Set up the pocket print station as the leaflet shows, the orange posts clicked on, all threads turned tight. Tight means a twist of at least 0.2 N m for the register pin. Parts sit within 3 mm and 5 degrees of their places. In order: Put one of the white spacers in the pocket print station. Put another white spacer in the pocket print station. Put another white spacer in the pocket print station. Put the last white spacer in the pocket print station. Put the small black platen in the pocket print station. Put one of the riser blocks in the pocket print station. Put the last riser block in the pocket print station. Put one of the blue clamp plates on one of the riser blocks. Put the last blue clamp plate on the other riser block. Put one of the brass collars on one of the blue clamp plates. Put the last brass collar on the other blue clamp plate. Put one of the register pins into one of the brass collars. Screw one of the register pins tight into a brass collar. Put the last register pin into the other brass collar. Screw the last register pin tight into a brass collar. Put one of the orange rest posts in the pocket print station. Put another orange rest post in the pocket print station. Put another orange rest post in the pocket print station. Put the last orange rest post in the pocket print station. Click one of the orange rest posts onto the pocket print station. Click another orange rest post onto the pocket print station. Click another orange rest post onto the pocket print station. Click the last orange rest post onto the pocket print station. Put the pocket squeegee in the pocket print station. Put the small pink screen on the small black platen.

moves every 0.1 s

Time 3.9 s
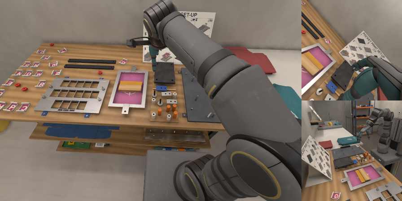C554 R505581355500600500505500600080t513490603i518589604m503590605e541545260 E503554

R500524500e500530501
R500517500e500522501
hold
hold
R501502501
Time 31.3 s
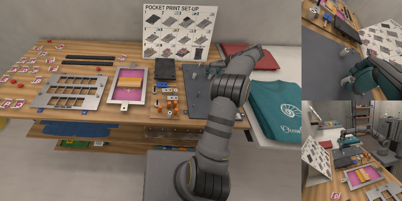C554 R586627386499600503426497568011t513527604i518551605m503549605e557571311 E503554

Rt500499500i500501500m500501500
Rt500499500i500502500m500502500
Rt500498500i500503500m500503500
Rt500497500i500503500m500503500
Rt500493500i500507500m500509500
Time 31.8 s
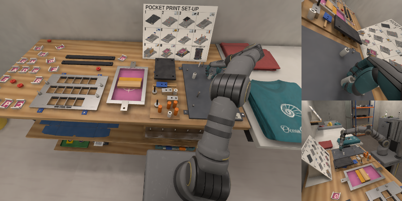C554 R586628386499600503426497568016t513524605i518554605m503552605e557571311 E503554

Rt500495500i500505500m500507500
Ri500504500
hold
hold
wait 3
R500494500
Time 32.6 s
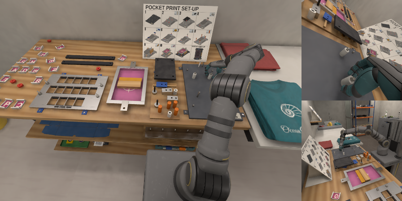C554 R586628386499600503426497568027t513519605i518559605m503559605e557571311 E503554

R500481500
R491470495500506499500
R474465487500516499500
R457470478500527499500
R446481472499536500500
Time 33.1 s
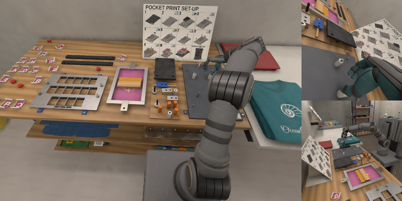C554 R578617383501600503439498579027t513519605i518559605m503559605e550562304 E503554

R443492469499541501500
R444500468499544501500
R447503470499542501500
R452503474499539501500
R456502478500535501500
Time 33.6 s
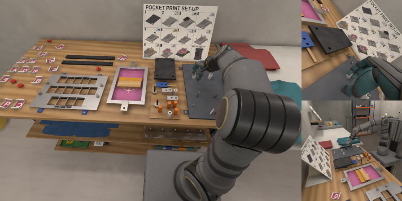C554 R558616371502600499489501599027t513519605i518559605m503559605e542547276 E503554

R457501480500533501500
R456500480501533501500
R454500479501534500500
R452503478501534500500
R454509478502532499500
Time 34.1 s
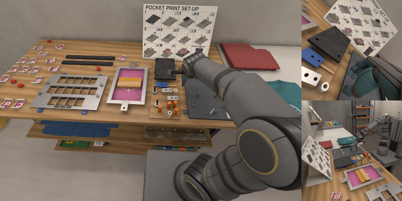C554 R540617362500600498532501595027t513519605i518559605m503559605e547546264 E503554

R466519483502524500500
R480525490
R491522496
R497515498
hold
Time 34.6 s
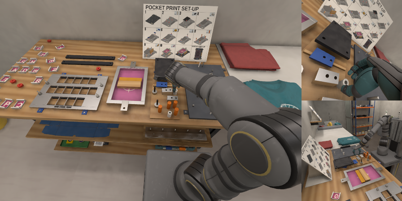C554 R533623359500600500547500588027t513519605i518559605m503559605e544546265 E503554

hold
R501502500499500500500
hold
hold
hold
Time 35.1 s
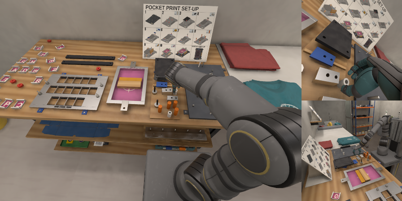C554 R533624359500600499547500588027t513519605i518559605m503559605e544546265 E503554

R500510501
R501517501501500500500
R501518501
hold
hold
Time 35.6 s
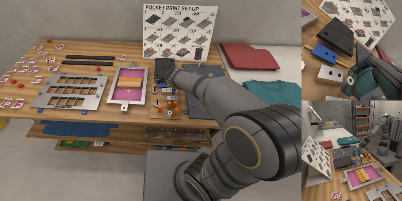C554 R533628359500600500547500588027t513519605i518559605m503559605e542546267 E503554

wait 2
R500501500
Rt500503500i500498500m501497500
Rt500506500i500496500m501495500
Ri500496500m500495500
Rt500505500i500496500m500495500
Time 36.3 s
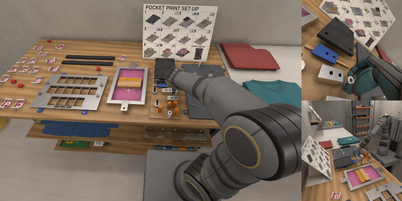C554 R533628359500600500547500588018t513524605i518556605m503555605e542546267 E503554

Rt500504500i500496500m500495500
Rt500504500i500496500m500495500
Rt500505500i500495500m500495500
Rt499500500i500495500m500500499
Ri500497500
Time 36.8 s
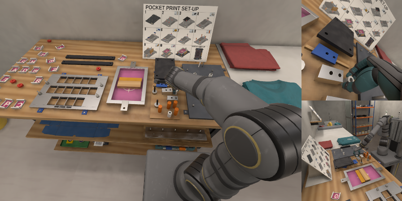C554 R533628359500600500547500588012t513526605i518551606m503551606e542546267 E503554

Rt500506498i500498499m500497499
Rt501511497i500497498m500495499
Rt501509498i500499499m500496500
Ri500498499
Rm500496498
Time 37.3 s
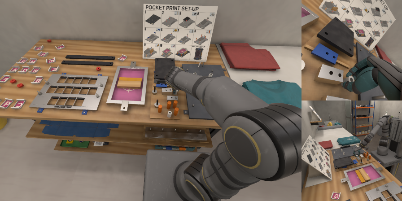C554 R533628359500600500547500588011t513528605i518551605m503551606e542546267 E503554

Rt500506498
hold
hold
R502485500
R507470499
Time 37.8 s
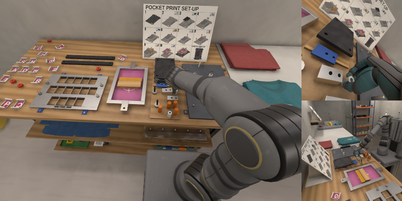C554 R534627359500600500547500588011t513527605i518551605m503551605e543546267 E503554

R525458495500498500500
R544458490500496499500t500507498
R560469486501494498500
R566484484501493498500t500508498i499497499
R559498486t500509498i499496499m501495498
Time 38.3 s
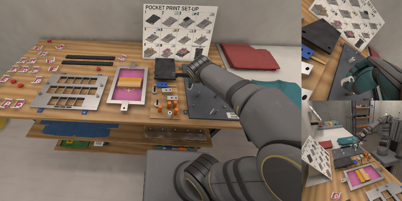C554 R551614355502600501541498591010t513528605i518551605m503551605e551546256 E503554

R547506489500496499500
R530508493i500496499
hold
hold
hold
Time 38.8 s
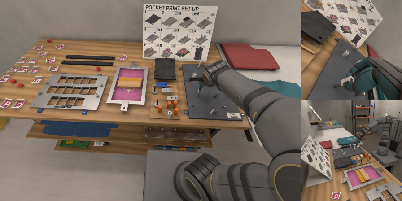C554 R561615353502600501539498592010t513528605i518551605m504551605e554547252 E503554

hold
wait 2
R500501501499500499500
R500502501498500498500
R500504501
R500505501
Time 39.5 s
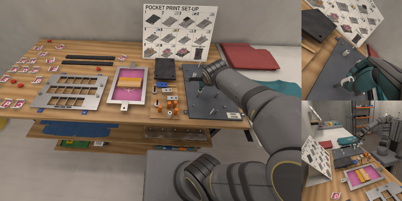C554 R561616353504600500539499592010t513528605i518551605m504551605e554547252 E503554

R501507500
R501508500
R501509500
R500508500
R500508501
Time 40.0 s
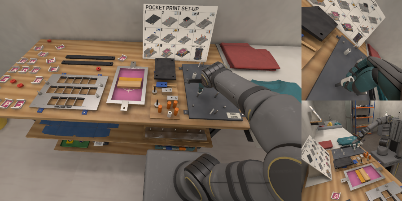C554 R561618353504600499539499592010t513528605i518551605m504551605e553547253 E503554

R500508501
R500509500
R500509500
R500509500
R500508500
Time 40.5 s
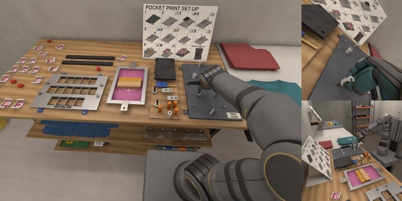C554 R561621353504600500539499592010t513528605i518551605m504551605e552547255 E503554

R500508500
R500508500
R500509501
R501509501
R501509500
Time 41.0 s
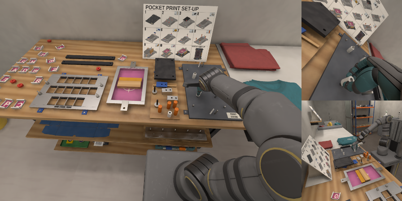C554 R561624353504600500539499592010t513528605i518551605m504551605e551546256 E503554

R501509500
R500509500
R500509500
R500508500
R500508500
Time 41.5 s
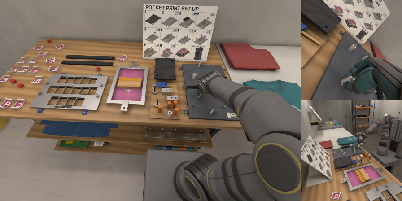C554 R561627353504600499539499592010t513528605i518551605m504551605e550546257 E503554

hold
hold
hold
hold
R500501500
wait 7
Rt500506498i500498499m500496498
Rt500502500i500499500m500499500
Rt500499500i500501500m500501500
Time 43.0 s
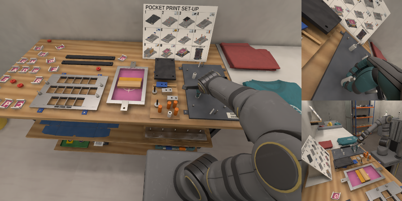C554 R561627353504600500539499592011t513527605i518551605m503551605e550546258 E503554

Rt500499500i500501500m500501500
Rt500498500i500502500m500502500
Rt500498500i500503500m500503500
Rt500493500i500507500m500506500
Rm500507499
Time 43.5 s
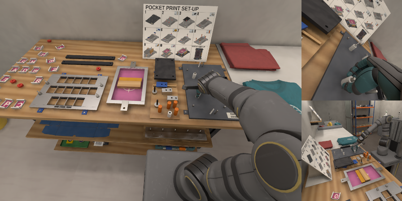C554 R561627353504600500539499592018t513524605i518555605m503555606e550546258 E503554

hold
Rt500498499i500502500m500502500
hold
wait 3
R500498500
R500485500
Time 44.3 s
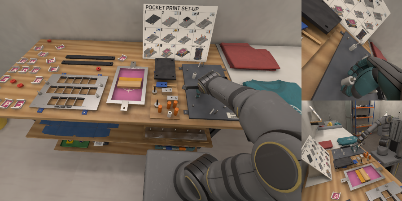C554 R561627353504600499539499592028t513519604i518559605m503559605e550546258 E503554

R500470501
R500455501
R500451500
R500462500
hold
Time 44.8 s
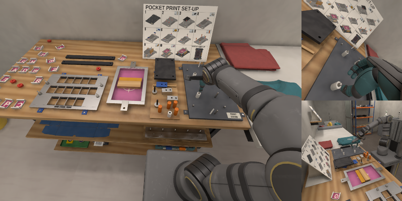C554 R561613353504600500539499592028t513519604i518559605m503559605e554547252 E503554

hold
R500498500
hold
hold
hold
R500502499499499500500
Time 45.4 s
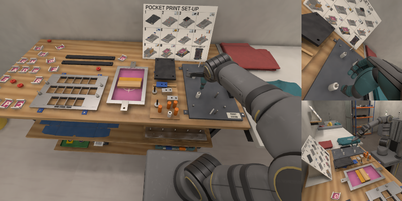C554 R561610353504600500539499592028t513519604i518559605m503559605e554547251 E503554

R498504495496497500500
R495506489493493500500e499500498
R491508483489489501500e497500496
R486510476486483502500e495500494
R480510471483477503500e494500493
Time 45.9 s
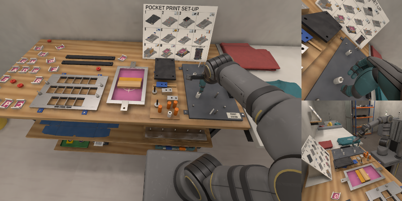C554 R559612348504599491530508595028t513519604i518559605m503559605e554547250 E503554

R474509467482471505500e492500492
R468507465482466508500e490500492
R462504465485461511500e489501492
R458500467488457513500e488501493
R455496470494454516500e488501493
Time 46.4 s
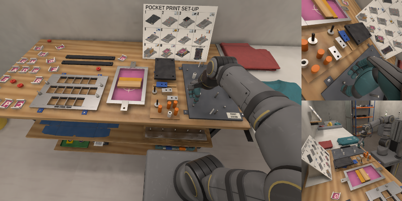C554 R548614336504596472492528596028t513519604i518559605m503559605e550548247 E503554

R454492474499454518500e487500494
R455489479504455519500e487500495
R458486484508459519500e488500496
R463485489511463517500e489500497
R469486492512470515500e490500498
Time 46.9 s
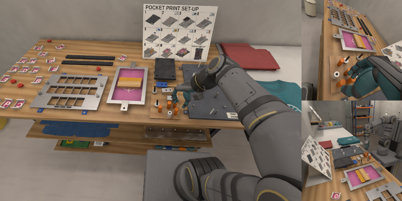C554 R530610326498597476432516571028t513519604i518559605m503559605e546548244 E503554

R476489495511477512500e492500498
R483492498508484509500e494500499
R490495499505490506500
hold
hold
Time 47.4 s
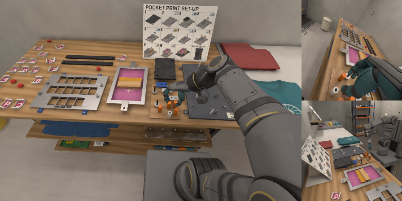C554 R523606325491598485416501555028t513519604i518559605m503559605e543548244 E503554

hold
hold
R500518500500501500500
R501534500
R501545500
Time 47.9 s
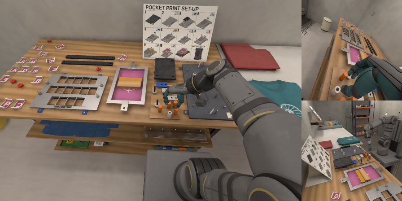C554 R523612325490598485416500555028t513519604i518559605m503559605e544548245 E503554

R501545500
R500533500
R500520500
hold
hold
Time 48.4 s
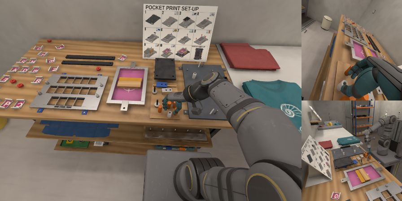C554 R523621325491598485416500555028t513519604i518559605m503559605e544547248 E503554

hold
hold
R500505500
R500510499
R500514499
R500515499
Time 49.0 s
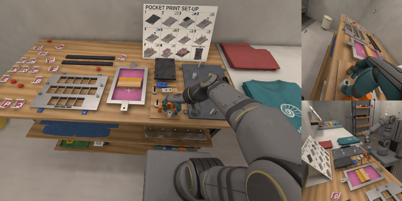C554 R523624325491598485416500555028t513519604i518559605m503559605e544547249 E503554

R500515500
R500515500
hold
R501507501
hold
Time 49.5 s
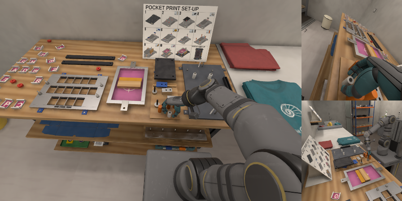C554 R523628325491598485416500555028t513519604i518559605m503559605e544546251 E503554

hold
hold
R500501500t500503500i500498500m500497500
Rt500505500i500496500m500495500
Rm500495500
Rt500504500i500496500m500495500
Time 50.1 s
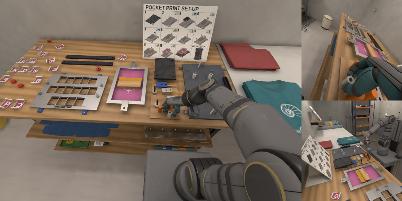C554 R523628325491598485416500555019t513523604i518556605m503555605e544546251 E503554

Rt500503500i500496500m500495500
Rt500503500i500496500m500495500
Rt499503500i500496500m500495500
Rt499499500i500496500m500499500
Ri500496500
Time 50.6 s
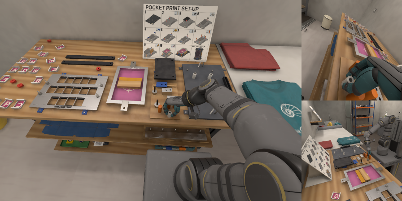C554 R523628325491598485416500555013t513525604i518551605m503550606e544546251 E503554

Ri500495500
Ri500495500
Rt500503499i500499499m500498499
Rt501506499i500499499m500497499
Rm500498499
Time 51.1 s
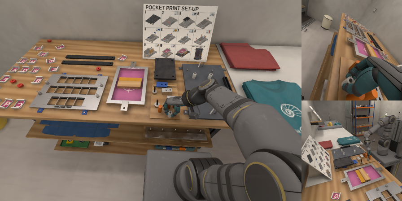C554 R523628325491598485416500555012t513525604i518548605m503550605e544546251 E503554

hold
Rt500505499i500497499m500498499
Rt500505499m500497499
hold
hold
